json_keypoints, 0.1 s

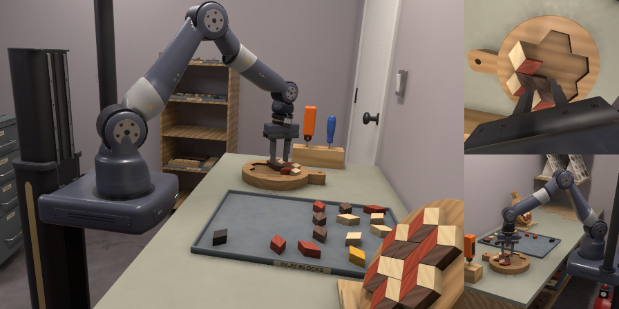R 458 329 72, 0 1 -100, -85 -52 0, 37. Base. Camera 513 -855 404, -17 95 -27, 98 19 4
{"arm": {"points": [457.8, 328.4, 192.1, 482.0, 343.8, 72.2, 433.5, 314.3, 72.0]}, "base": [0.0, 0.0, 0.000]}

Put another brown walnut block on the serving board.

{"arm": {"points": [466.9, 302.4, 200.4, 494.1, 319.2, 80.4, 439.6, 286.6, 80.3]}, "base": [0.2, -0.2, 0.000]}
